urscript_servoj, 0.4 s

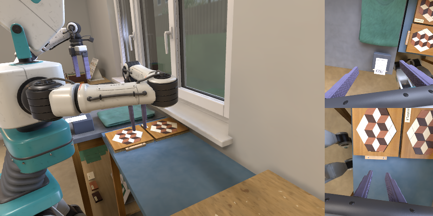R joints 89 40 -84 113 -89 95 7, 407 -141 127, 1 0 -100, 92 -40 1, 40. L joints 126 63 -96 100 -68 113 -140, 399 347 316, 0 0 -100, 0 -100 0, 128. Torso joints 335. Base. Camera -97 -848 505, 64 69 -33, 72 -69 -6
servoj([1.5533, 0.6898, -1.4643, 1.9745, -1.5522, 1.6575, 0.1211]) # right
rq_move(176) # right
servoj([2.2036, 1.1031, -1.6747, 1.7387, -1.1935, 1.9717, -2.4434]) # left
rq_move(0) # left
set_torso([0.335])
set_base([0.000, 0.000, 0.0000])

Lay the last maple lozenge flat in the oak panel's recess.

servoj([1.5965, 0.9091, -1.4222, 2.1479, -1.4624, 1.6986, -0.0873]) # right
servoj([2.2016, 1.1038, -1.6760, 1.7413, -1.1961, 1.9691, -2.4432]) # left
set_torso([0.336])
set_base([0.000, 0.000, 0.0002])
